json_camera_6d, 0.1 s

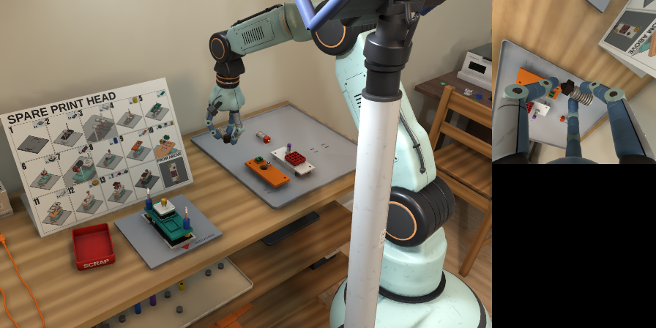R -56 -82 1294, -6 82 57, -62 -48 62, 33, tips 0 -35 146, 16 11 148, -18 9 148. Base. Camera 826, 6 -82 -57
{"arm": {"position": [-0.056, -0.082, 1.294], "rotation": [-0.783, 0.316, -0.536, -0.620, -0.480, 0.621], "gripper": 0.033, "thumb": [0.000, -0.035, 0.146], "index": [0.016, 0.011, 0.148], "middle": [-0.018, 0.009, 0.148]}, "base": [0.000, 0.000, 0.000]}

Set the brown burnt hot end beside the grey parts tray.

{"arm": {"position": [-0.037, -0.107, 1.334], "rotation": [-0.783, 0.321, -0.533, -0.619, -0.483, 0.619], "gripper": 0.018, "thumb": [0.000, -0.035, 0.146], "index": [0.008, 0.009, 0.145], "middle": [-0.010, 0.008, 0.145]}, "base": [0.000, 0.000, 0.000]}
